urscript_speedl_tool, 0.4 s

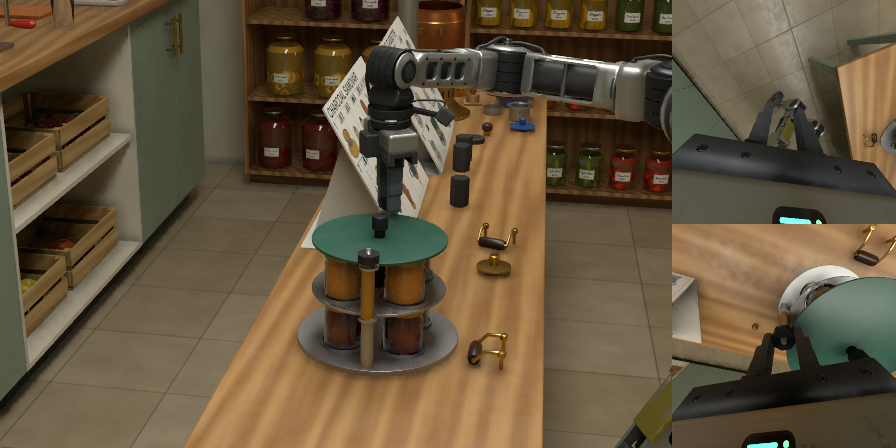R 85 589 1634, 1 100 0, 32 0 -95, 29. L 401 501 1013, 0 100 0, -70 0 72, 30. Base. Camera 774, 0 36 93, 100 -1 0

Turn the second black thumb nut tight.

speedl(in_tool([0.000, 0.000, 0.000, 0.00, 0.00, 0.23]), a=5) # right
rq_move(255) # right
speedl(in_tool([0.000, 0.000, 0.000, 0.00, 0.00, 0.00]), a=5) # left
rq_move(184) # left
set_base([0.000, 0.000, 0.000])
